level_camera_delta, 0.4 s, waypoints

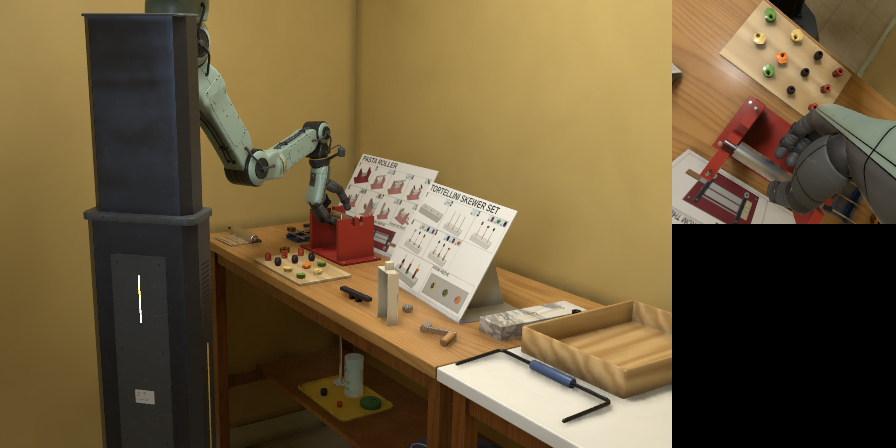R 18 550 2481, 62 70 35, -61 71 -36, 32, tips 19 31 148, 30 82 150, 8 81 149, -13 49 79. Base. Camera 1523, 0 23 97, 100 -1 0

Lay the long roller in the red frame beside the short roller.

R482473489500500500500t500500500i500500500m500500500r500500501 B500500500
